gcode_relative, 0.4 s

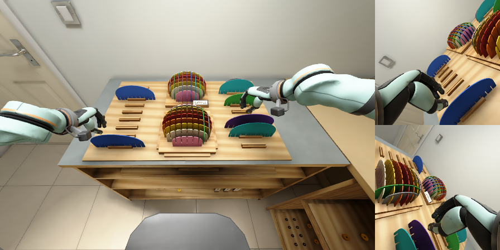R 492 -212 1021, 10 8 -99, 85 50 13, 11, tips 12 28 105, 18 51 105, 3 51 106. L 418 293 1003, 12 0 -99, -99 0 -12, 9, tips 13 -24 105, 19 -46 104, 4 -45 101. Base. Head 0 45. Camera 134 0 1370, 62 0 -78, 0 -100 0

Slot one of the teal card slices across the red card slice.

T1 G91 G1 X-9.2 Y-55.0 Z-7.2 A-1.2 B0.0 C-23.8 S10.4
T2 G91 G1 X0.0 Y0.0 Z0.0 A0.0 B0.0 C0.0 S8.4
